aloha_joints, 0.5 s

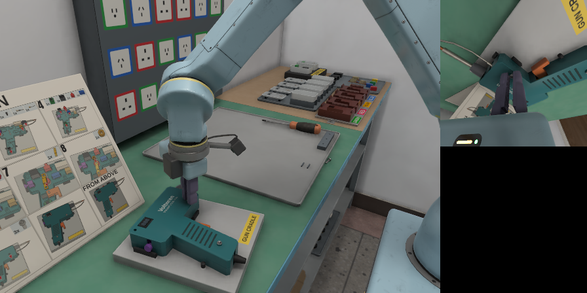R joints -5 34 25 110 -33 47 -40, 498 187 66, 0 0 -100, -94 35 0, 7. Torso joints 411. Base. Camera 199 555 414, 48 -75 -46, -84 -55 1
[-0.086, 0.589, 0.430, 1.921, -0.580, 0.825, -0.692, 0.10, 0.411, 0.000, 0.000, 0.000]

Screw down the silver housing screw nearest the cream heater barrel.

[-0.309, 0.564, 0.130, 1.906, -0.315, 0.789, 0.253, 0.00, 0.411, 0.000, 0.000, 0.000]
